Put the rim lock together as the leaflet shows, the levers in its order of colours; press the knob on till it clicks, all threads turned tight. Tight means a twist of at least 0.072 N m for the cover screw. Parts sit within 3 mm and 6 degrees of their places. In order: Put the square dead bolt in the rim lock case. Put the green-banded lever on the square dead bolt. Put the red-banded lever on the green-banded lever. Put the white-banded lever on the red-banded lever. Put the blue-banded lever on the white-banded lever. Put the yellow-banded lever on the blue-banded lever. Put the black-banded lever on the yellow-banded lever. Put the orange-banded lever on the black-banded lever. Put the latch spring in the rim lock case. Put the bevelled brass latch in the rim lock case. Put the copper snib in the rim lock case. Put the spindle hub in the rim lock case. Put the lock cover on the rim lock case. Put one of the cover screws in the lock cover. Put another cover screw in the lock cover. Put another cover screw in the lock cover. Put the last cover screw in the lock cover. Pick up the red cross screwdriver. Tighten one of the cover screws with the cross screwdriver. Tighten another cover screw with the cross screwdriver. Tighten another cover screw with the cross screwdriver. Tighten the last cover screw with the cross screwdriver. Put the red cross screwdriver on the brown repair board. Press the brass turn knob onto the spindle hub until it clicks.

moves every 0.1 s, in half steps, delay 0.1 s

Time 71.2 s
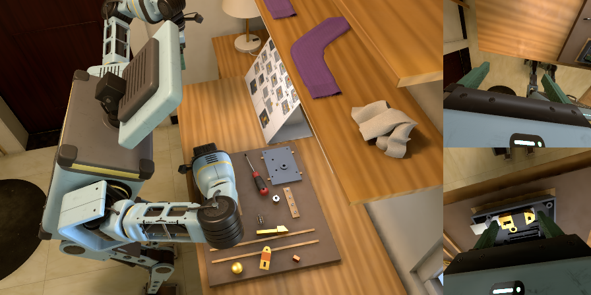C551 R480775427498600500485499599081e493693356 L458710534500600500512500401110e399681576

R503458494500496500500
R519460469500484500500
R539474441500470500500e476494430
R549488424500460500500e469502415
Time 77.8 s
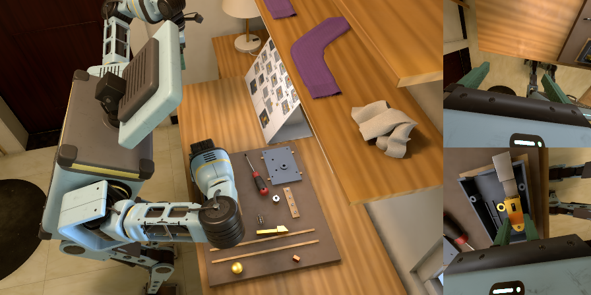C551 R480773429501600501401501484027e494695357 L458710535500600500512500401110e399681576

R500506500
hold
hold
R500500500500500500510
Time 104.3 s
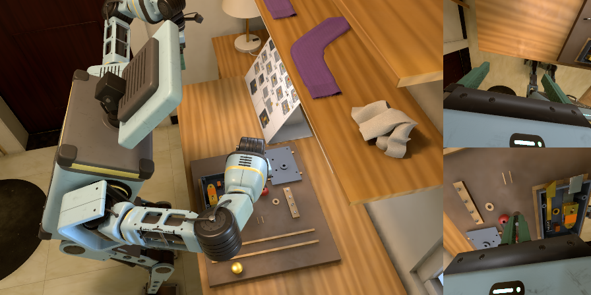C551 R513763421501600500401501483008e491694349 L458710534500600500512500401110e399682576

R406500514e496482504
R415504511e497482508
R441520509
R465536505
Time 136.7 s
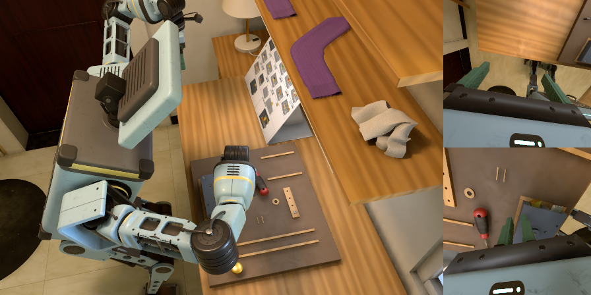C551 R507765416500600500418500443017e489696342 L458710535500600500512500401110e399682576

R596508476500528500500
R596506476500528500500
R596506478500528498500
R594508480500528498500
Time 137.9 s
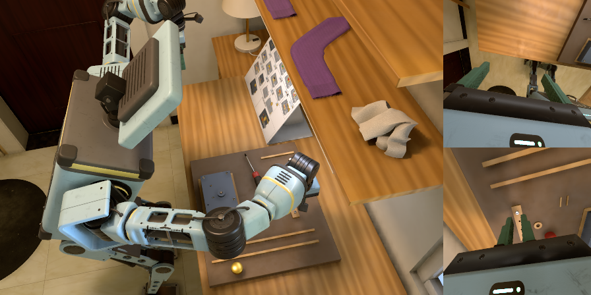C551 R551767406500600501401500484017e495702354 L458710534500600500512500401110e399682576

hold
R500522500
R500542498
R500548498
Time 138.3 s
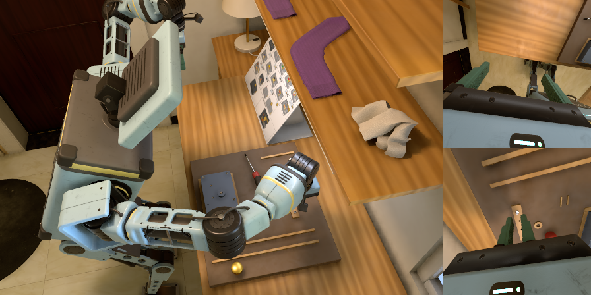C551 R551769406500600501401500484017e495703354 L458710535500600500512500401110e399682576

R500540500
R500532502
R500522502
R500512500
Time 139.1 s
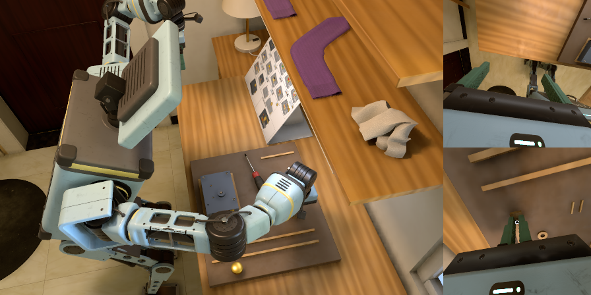C551 R551779406500600501401500484008e496708354 L458710535500600500512500401110e399682576

hold
R500506500500500500497
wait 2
R500482500
R498456500
R484440503
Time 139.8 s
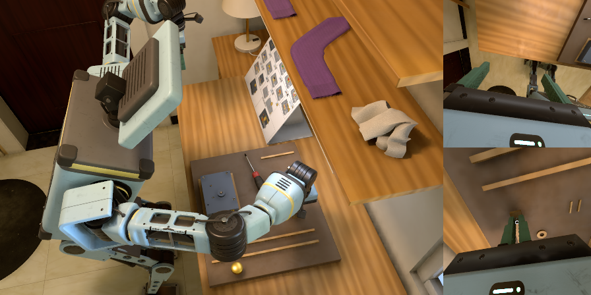C551 R551776406500600500401500484008e495708354 L458710534500600500512500401110e399682576

R459446505
R431468506
R409492510e481474458
R397504511
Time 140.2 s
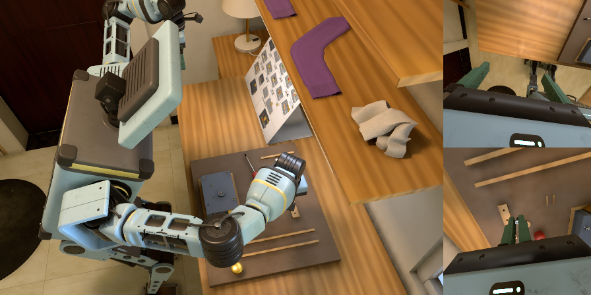C551 R539767407500600500401501484008e493701348 L458710535500600500512500401110e399682576

R395504513
R395504513
R396502513
R396502513e489484487
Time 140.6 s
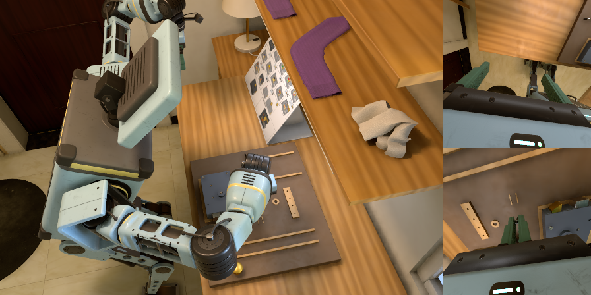C551 R516768410501600500401501484008e489698340 L458710535500600500512500401110e399681576

R395502513
R395504513
R398504513
R409504512e503488514
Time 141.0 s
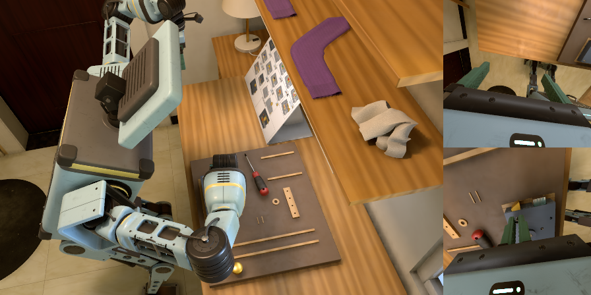C551 R493769412501600500401501484008e487695337 L458710534500600500512500401110e399682576

R423502509
R443502507
R463502505
R484500503
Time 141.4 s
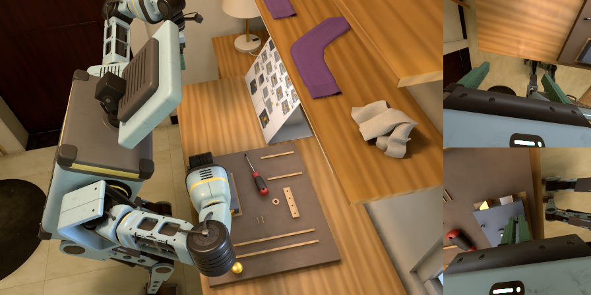C551 R478769414501600500401501484008e488693340 L458710535500600500512500401110e399682576

hold
R500500500
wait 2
R500504500
R500506500
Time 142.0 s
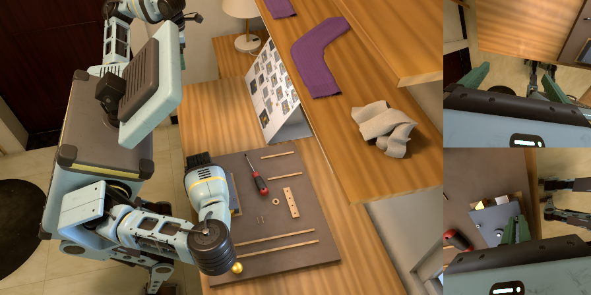C551 R477769414500600500401500484008e488693341 L458710534500600500512500401110e399682576

R500508500
R500508500
R500508500
R500506500
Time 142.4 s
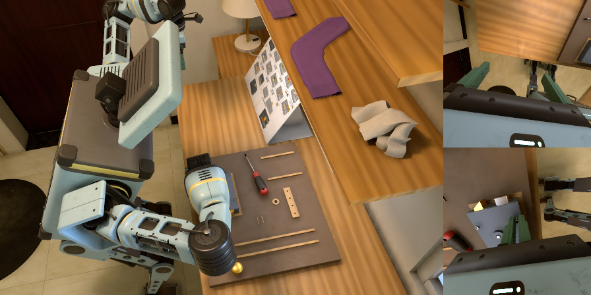C551 R477771414500600500401500484008e488694341 L458710534500600500512500401110e399682576

R500504500
hold
hold
hold
R500504500
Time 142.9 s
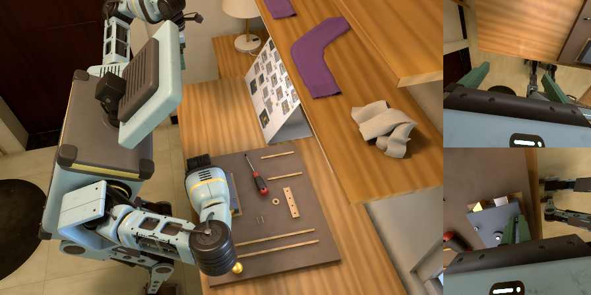C551 R477772414500600500401500484008e489695341 L458710534500600500512500401110e399682576

R500506500500500500509
hold
R500502500
hold
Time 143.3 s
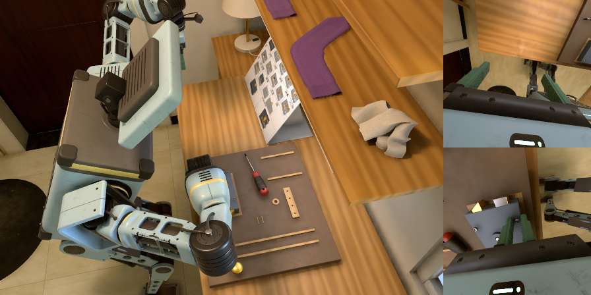C551 R477773414500600500401500484017e489695341 L458710534500600500512500401110e399682576

R500498500
R500480500
R500462500
R500460500e489470493
R500468500
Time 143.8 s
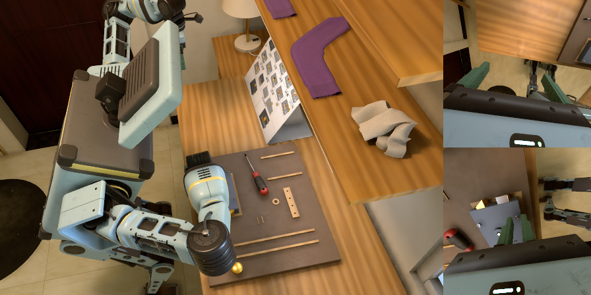C551 R477767414500600500401500484017e488693340 L458710534500600500512500401110e399682576

R500484500
hold
R500500500
hold
B500499500
B500496500
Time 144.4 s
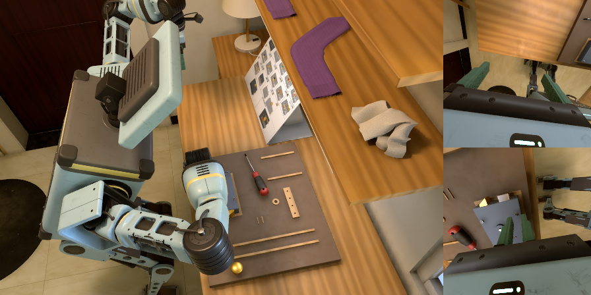C551 R477764414500600500401500484017e487690340 L458710534500600500512500401110e399682576

B500490500
B500484501
B501477502
B501472502
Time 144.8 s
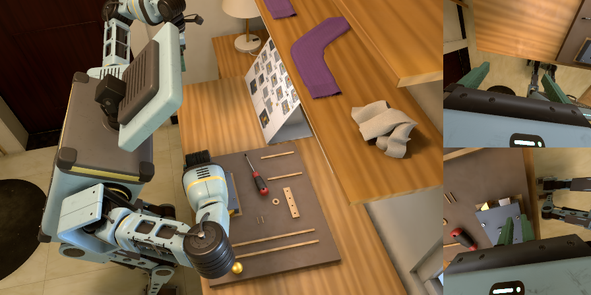C551 R477764411500600500401500484017e487690336 L459710531500600500512500401110e399682572

B501469501
B501467501
B501467502
B501468502
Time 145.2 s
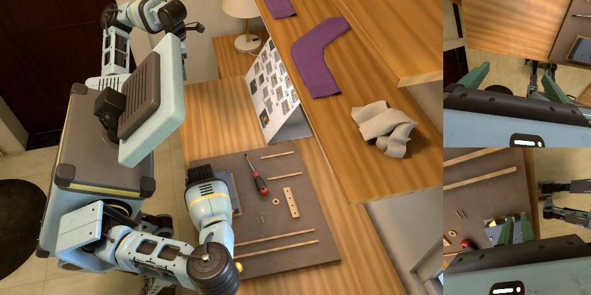C551 R479764398500600500401500483017e490690323 L460710518500600500512500401110e401682559

B501470502
B501474501
B500480501
B500486501
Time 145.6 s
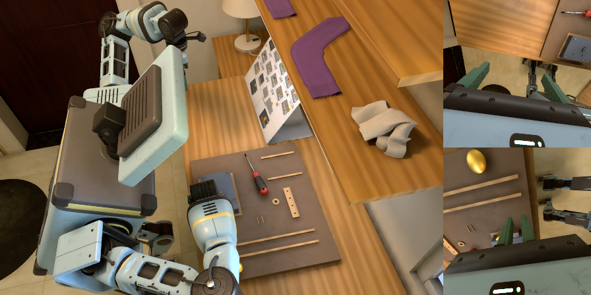C551 R482764385500600501401500483017e492690311 L462710505500600500513500401110e402682546

B500493501
hold
hold
R512500523500498500529
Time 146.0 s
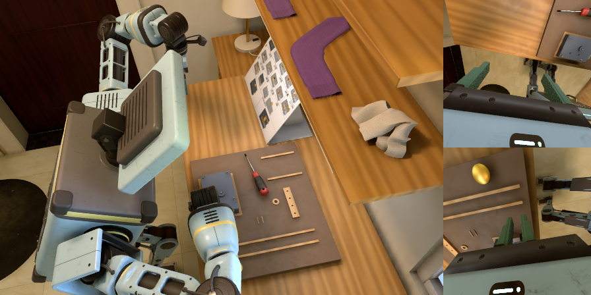C551 R482764381500600501402500483017e493690307 L462710501500600500513500401110e402682542

R528502545500496500500 L500500498500504500460
R542504564500496500500 L506500499500526500460
R550506579500496500500 L510502497500554500460
R552506588500494500500e524506585 L515504495500580500460
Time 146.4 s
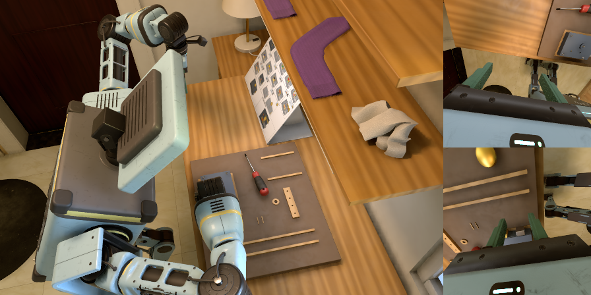C551 R487764390500600500402500481046e496691316 L462710501500600500505500400091e402681542

R553504590500494500500e519508588 L517504494500598500473
R553504590500494498500e515514588 L519504492498608500500
R553504590500494498500e510514583 L519504492498610500500
R555504590502494498500e505516587 L519504492500610500500
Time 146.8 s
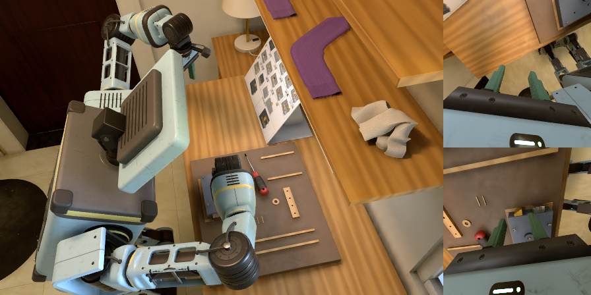C551 R499766410500600500403500476046e501693335 L466710500500600500439500421050e406681542

R555506590502494500500 L519504492500608500500
R555504590500492498500 L517504494500598500500
R554506588500492498500 L515504495500584500500
R546504579 L510502497500562498500
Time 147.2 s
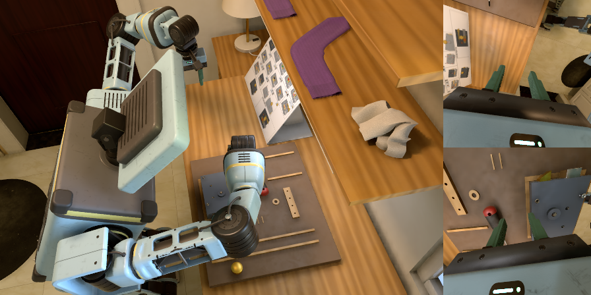C551 R511767429500600500404500471046e501698354 L470711498499600500401499488050e411680541

R540504566500496498500 L506500497500542498500
R531502549 L502500498498520500500
R521500532
R511500515 L500500500500500500500
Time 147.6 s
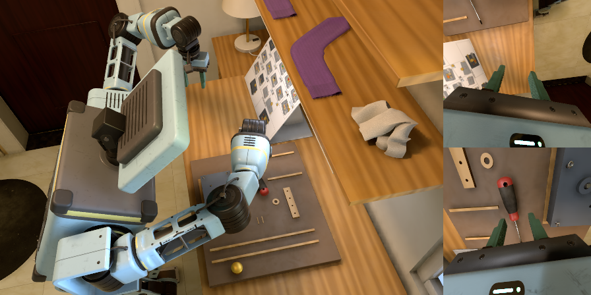C551 R519767444500600500405500468046e497703371 L471711498500600500402500522050e412680541

R504500502500498500500
hold
R500500500
R500504500
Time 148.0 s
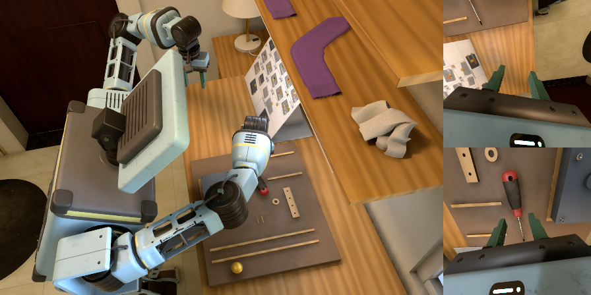C551 R520767446500600500405500468046e496704373 L471711498500600500402500522050e412680541

R500522498502504500500
R501540494
R500544496500504500500
R500540498
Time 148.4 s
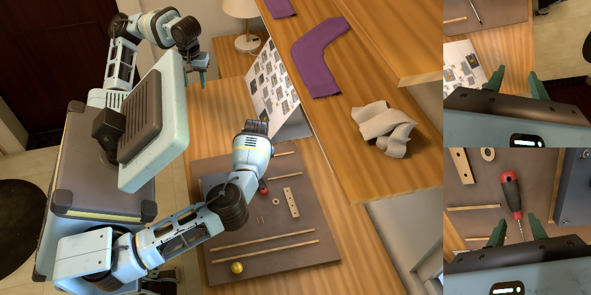C551 R521772445500600501405500469046e497706373 L471711498500600500402500522050e412680541

R500532500500500498500
R500524500
R500512500
hold
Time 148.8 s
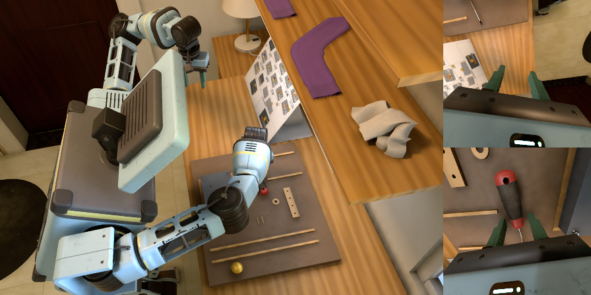C551 R521779445500600500405501470046e497710373 L471711498500600500402500522050e412680541

hold
R500500500500500500468
R500500500
hold
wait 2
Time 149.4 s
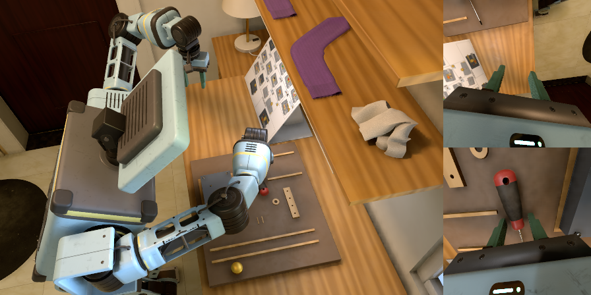C551 R521780445501600500405501470038e497710373 L471711498500600500402500522050e412680541

hold
hold
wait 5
L498500502498498500500
L498500504498496500500
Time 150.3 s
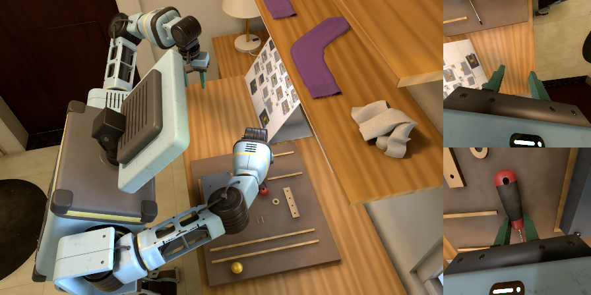C551 R521780445501600500405501470026e497710373 L471711498500600500402500522050e412680541

L497500508498494498500
L497500510498494498500
L497500510496494498500e486504503
L497498512496492498500e482502502
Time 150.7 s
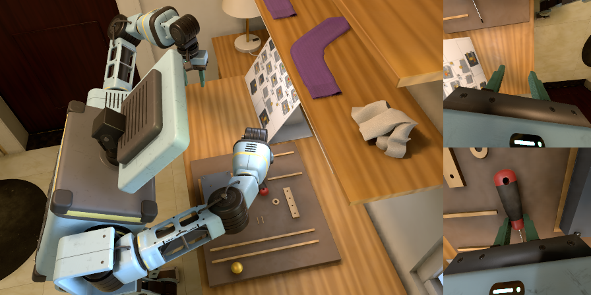C551 R521780445501600500405501470026e497710373 L471712500501600498402502518050e411682542

L495498514494490497500e480506504
L495500514492488497500e479512506
L495500514492488497500e479514506
L494502516492488497500e479516506
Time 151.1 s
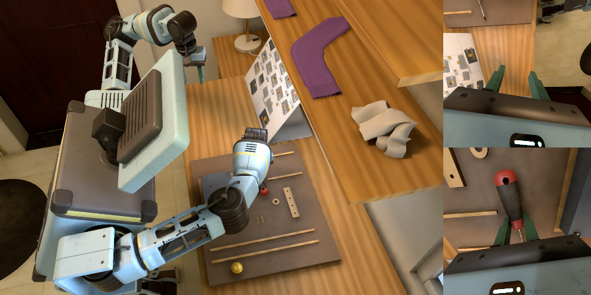C551 R521780445501600500405501470026e497710373 L470711502504600493401504509050e406684543

L494502516492488497500e477518508
L494502516490488495500e481520506
L497504514488486495500e479524508
L497504514486486497500e481528508
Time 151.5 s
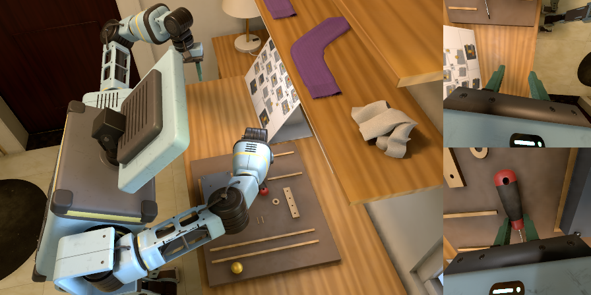C551 R521780445501600500405501470026e497710373 L468712506508599487400508500050e402688544

L497506512486488497500e483526506
L499508510486488497500e483528506
L501506508486488497500e487530507
L501508506484490496500e491534507
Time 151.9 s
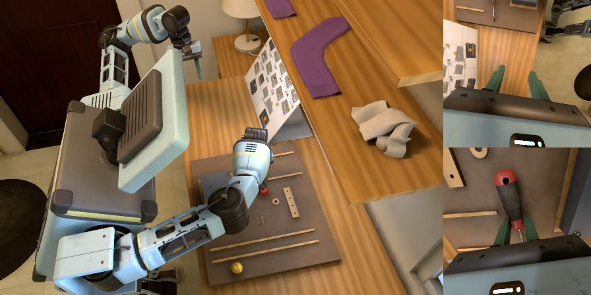C551 R521780445501600500405501470026e497710373 L468713508512597477401510489050e398694546

L504508502482492496500e493536507
L508510499482492496500e499536506
L511510495484492498500e503536506
L513508491484494498500e512534505
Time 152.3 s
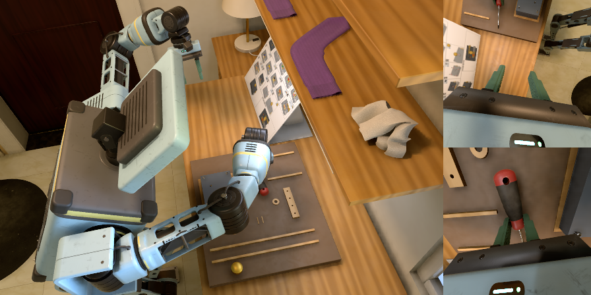C551 R521780445501600500405501470026e497710373 L469715508517592465402511481050e396702548

L513506487482496498500e513536507
L516506483482498498500e516534504
L518504480484498498500e520532502
Re502500500 L520504476486500499500e528528503
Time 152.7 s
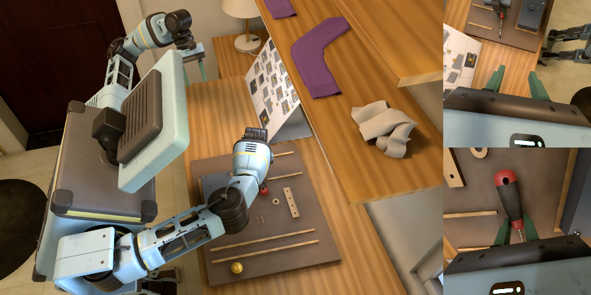C551 R521780445501600500405501470026e497710373 L473717505519587454403509477050e399710549

L523500472486502499500e532526503
L523498468486504501500e538520502
L523498466488504501500e538514500
Re500500498 L524494462492504501500e538508498
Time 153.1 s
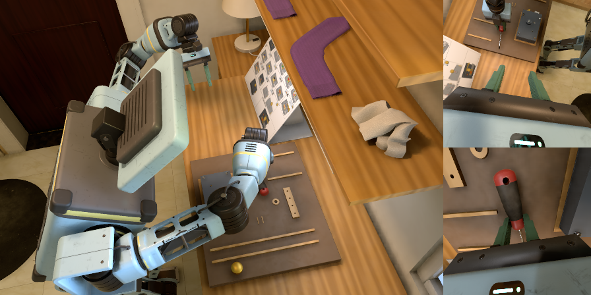C551 R521780445501600500405501470026e497710373 L478717499518582445403507478050e406715549

L522492460494506501500e540502498
L520490460494506501500e541498496
L518490462496506502500e543498494
L516490461500508500500e543486492
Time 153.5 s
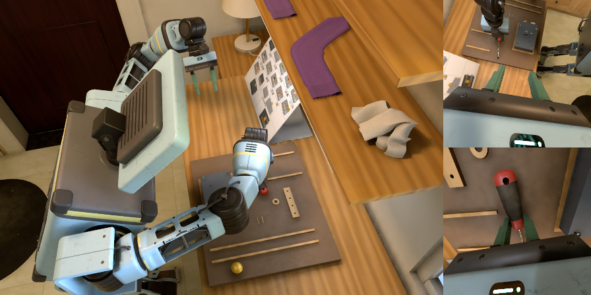C551 R521780445501600500405501470026e497710373 L482715490515579441402505482050e415716548

L514492461504510500500e537480494
L512494465508510501500e535478493
L507496469512512501500e537478492
L505498472514514499500e535472489
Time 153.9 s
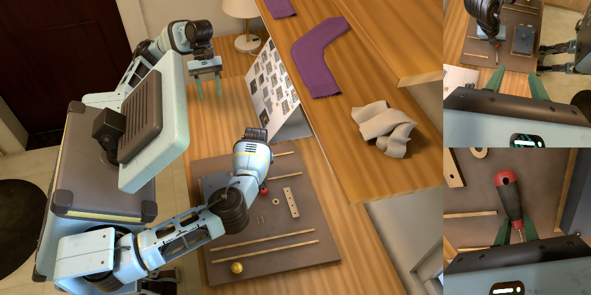C551 R521780445501600500405501470026e497711373 L485713482510582444401505490050e424713547

Re500496502 L504500478516514500500e529470489
L502502484520514500500e525466488
L499502488522514498500e525466486
L499500490522514498500e521462486
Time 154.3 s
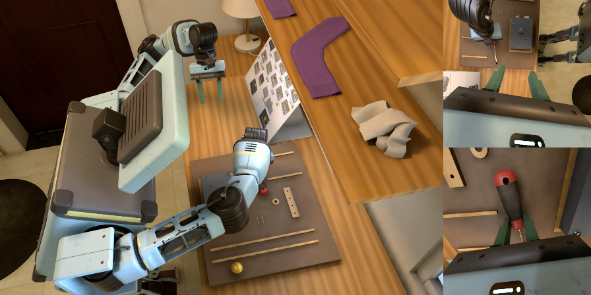C551 R521779445501600500405501470026e497710373 L486713478504589455400506501050e432706544

L498502496522512498500e519466486
L498500500522512498500e515468487
L496500502522512500500e511464487
L498498504522510500500e507464489
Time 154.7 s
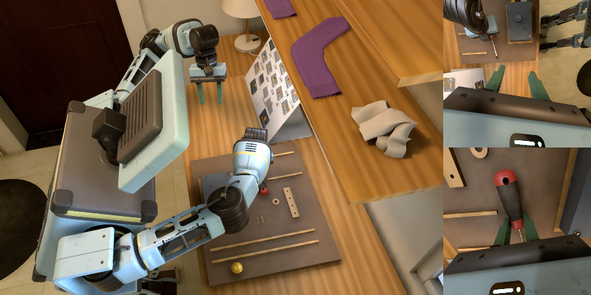C551 R521780445501600500405501470026e497710373 L486714477501595470401505512050e436699541

L497496506520508500500e505466488
L497496506518506500500
L497496508518506500500e503474490
L497496508516504500500e499470490
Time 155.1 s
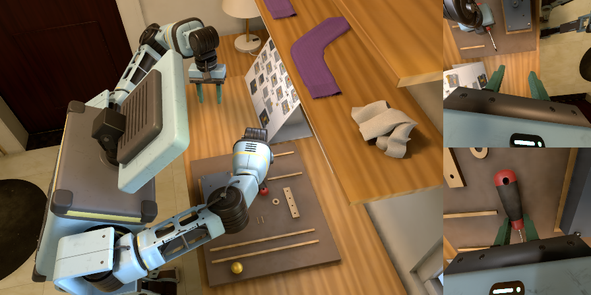C551 R521780445501600500405501470026e497710373 L485713478500599485402503518050e437692539

L497496506514504499500e499476492
L499496506512504499500
L499496506510502499500e499480492
L499496506508502501500
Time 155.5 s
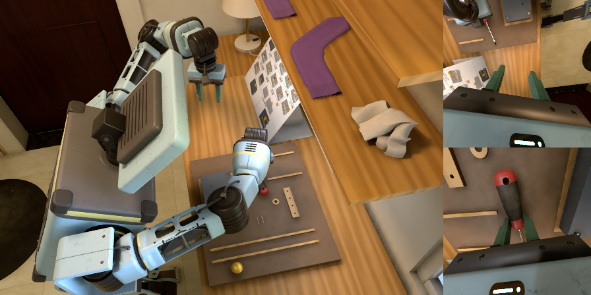C551 R521780445501600500405501470026e497710373 L485712479500600495402501521050e438686537

L498498504506502501500
L498500504504500500500
hold
hold
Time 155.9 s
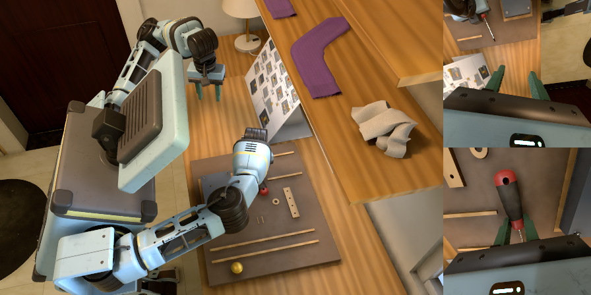C551 R521780445500600500405501470026e497710373 L484711480500600499402500522050e437684536

R500472500
R500442502
R500416500
R498404496498496500500
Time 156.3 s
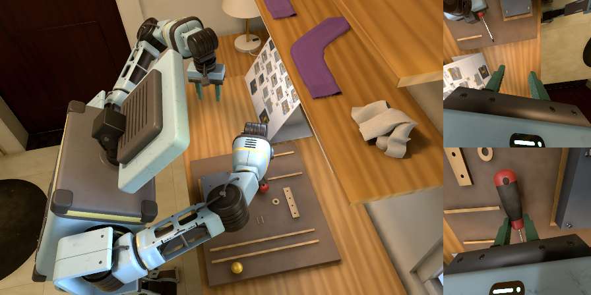C551 R520771445501600500405501470026e497706373 L484711480500600499402500522050e437684536

R493414485490482497500
R488438475479462492500
R487460471471446485500e489470505
R489470469468436479500e492474501
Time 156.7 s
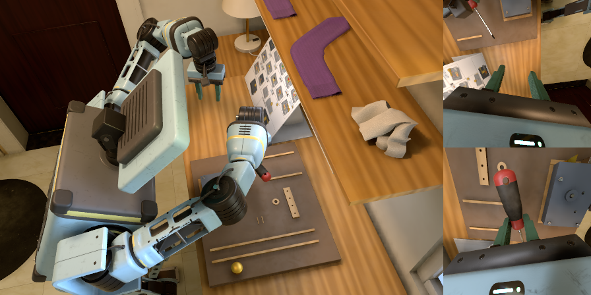C551 R519755441506599491413501451026e495696372 L484711480500600499402500522050e437684536

R491474469469430473500e493466491
R491472469471430469500
R491474469477432466500
R489476471481432464500
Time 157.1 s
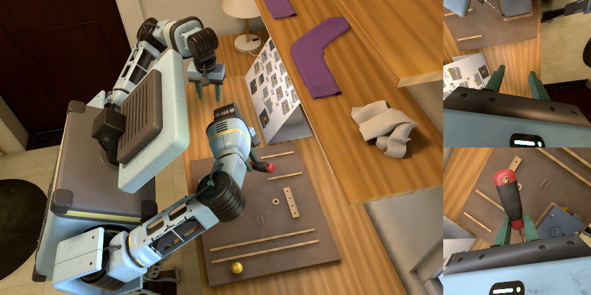C551 R517749435537591480450501414026e494689370 L484711480500600499402500522050e437684536

R489478473486430462500
R486480475492430463500 L502500496
R484482478498432462500 L507500475e511484487
R486484483504432460500 L511500449
